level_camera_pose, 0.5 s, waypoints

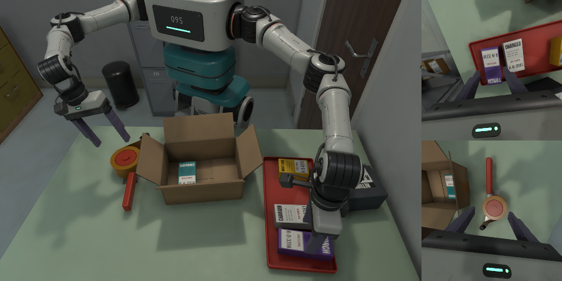R -351 580 593, 24 97 -2, -97 24 8, 98. L 208 645 296, 0 100 1, 18 -1 98, 68. Base. Camera 736, -4 71 70, 100 6 0
R412645398524597498403524508098 L552661324500600501518499598068 B500500500

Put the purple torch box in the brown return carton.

L552672324500600500518500598068
